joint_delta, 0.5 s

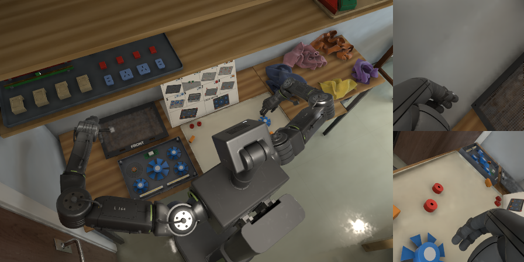R joints 45 83 -84 66 143 -67 -123, 331 -530 69, 0 0 -100, 18 98 0, 43, tips 12 11 104, 19 67 106, 6 67 106, -8 34 55, -18 33 50. L joints 113 56 -123 95 85 -42 28, 599 277 284, 0 0 -100, -97 26 0, 81, tips 13 10 103, 18 -89 104, 3 -90 105, -11 -90 102, -24 -88 86. Torso joints 761. Base. Camera -79 295 1362, 36 -30 -88, -57 -82 4

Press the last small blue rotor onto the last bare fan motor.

R488491497491509512491500t500500500i500500500m500500500r500500500l500500500 B500500500
